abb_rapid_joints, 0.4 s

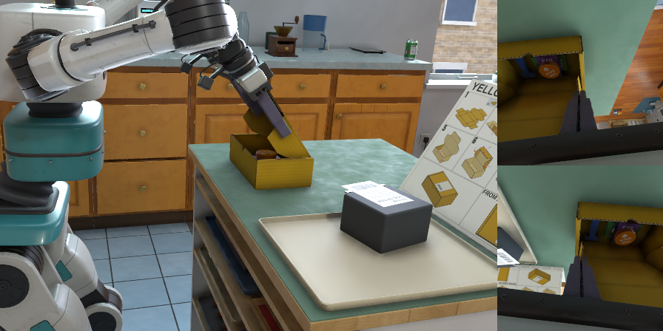R joints 113 36 -104 117 -110 73 -95, 527 -108 134, 59 5 -80, -3 100 4, 2. L joints 129 22 -118 116 -101 67 -76, 511 83 136, 60 5 -80, -13 99 -4, 2. Torso joints 336. Base. Camera 187 -1207 433, 22 92 -32, 97 -22 6
T_ROB_R: MoveAbsJ [113.4,35.9,-104.1,117.3,-109.6,73.3,-94.7], vmax, fine, tool0;
T_ROB_R: g_MoveTo 1.9;
T_ROB_L: MoveAbsJ [128.6,21.8,-118.5,116.1,-101.1,67.2,-76.3], vmax, fine, tool0;
T_ROB_L: g_MoveTo 1.9;
Set_torso [335.8];
Set_base [0.0,0.0,0.0];

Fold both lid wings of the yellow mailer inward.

T_ROB_R: MoveAbsJ [108.5,37.8,-110.3,131.6,-137.5,76.4,-75.8], vmax, fine, tool0;
T_ROB_R: g_MoveTo 0.0;
T_ROB_L: MoveAbsJ [127.1,14.9,-124.6,128.4,-124.2,74.4,-49.8], vmax, fine, tool0;
T_ROB_L: g_MoveTo 0.2;
Set_torso [336.7];
